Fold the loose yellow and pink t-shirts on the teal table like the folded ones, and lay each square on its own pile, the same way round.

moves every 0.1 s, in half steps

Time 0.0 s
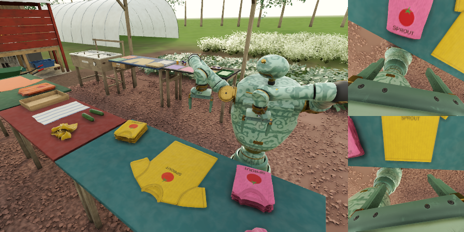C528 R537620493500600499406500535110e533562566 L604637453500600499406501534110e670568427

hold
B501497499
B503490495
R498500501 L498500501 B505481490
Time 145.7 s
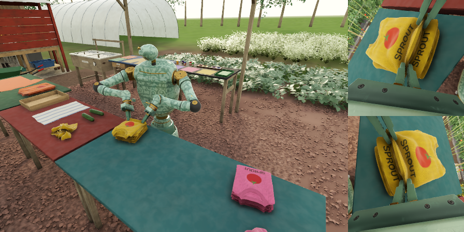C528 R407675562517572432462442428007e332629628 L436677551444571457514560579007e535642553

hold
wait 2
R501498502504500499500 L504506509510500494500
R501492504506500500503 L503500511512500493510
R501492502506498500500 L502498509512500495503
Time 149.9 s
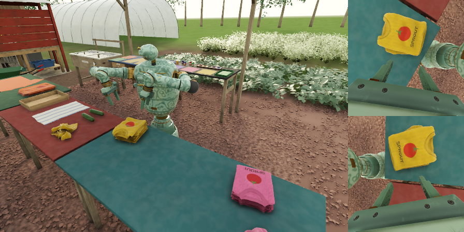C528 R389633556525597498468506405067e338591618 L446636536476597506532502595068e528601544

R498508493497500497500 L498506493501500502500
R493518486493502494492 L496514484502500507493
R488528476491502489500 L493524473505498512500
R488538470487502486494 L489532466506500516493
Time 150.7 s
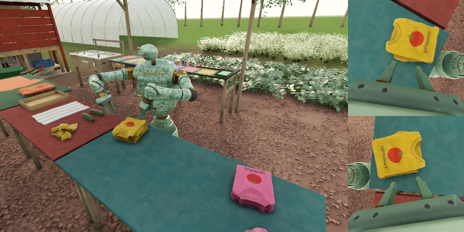C528 R384648541537592484466497406051e336606618 L441650521461591510532503595051e528616544

R486548446494500500500 L480546445
R486546446494500500500 L477544446495498503500
R487542449493502502500 L478540451493498502500
R489536456 L480534457
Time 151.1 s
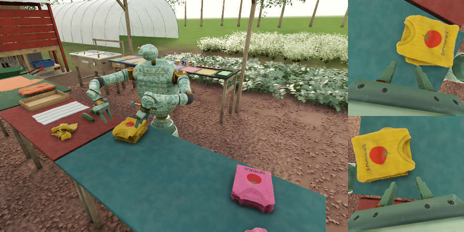C528 R381658530537591481466494406051e341612611 L437660510459591507531506595051e521622543

R492524467 L486526469496498501500
R496516476498500501500 L489516478
R499506489 L494506490
L499500498498500499500
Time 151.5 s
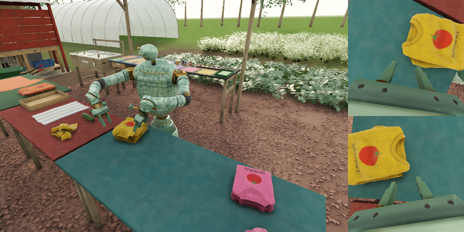C528 R380661526536591480466492406051e344615608 L435663506459591506530508595051e516624543

hold
hold
R507498506501500502497 L499498510501500498497
R513496514503500505491 L499496520500500494492
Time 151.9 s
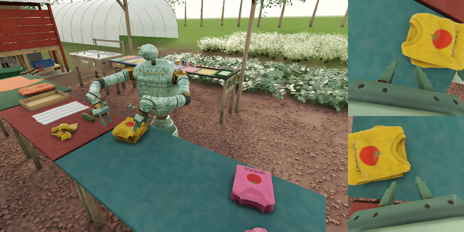C528 R381661526535592480466493406042e344615608 L435663507460592506531507595043e516623543

R521494522506500508500e498480501 L499494533500500492500
R527492530508500508492 L499494543501502488491
R533492538510500509500 L498496551504502486500
R538494543510500509492 L496496559504502486492
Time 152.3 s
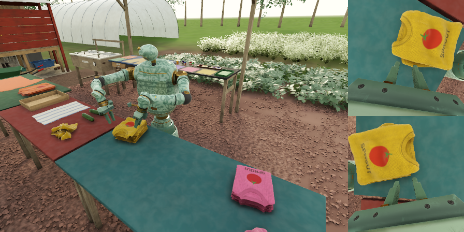C528 R387660533529595486466496406026e343611608 L434662517469595507532504595025e516621543

R539496546510500509500 L498496562504502486500
R539496546508498508491 L500498562503502488491
R539498546 L500500562
R539502546504500501492 L500502560501500496493
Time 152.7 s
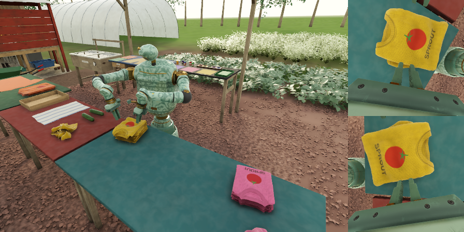C528 R395660543524597490467499406007e343607609 L434662530475596508533501595009e517619543

R537510545 L499512558
R534520542 L500520554500500500497
R529526537 L501526548
R525524532500498500492 L502526538502500501495
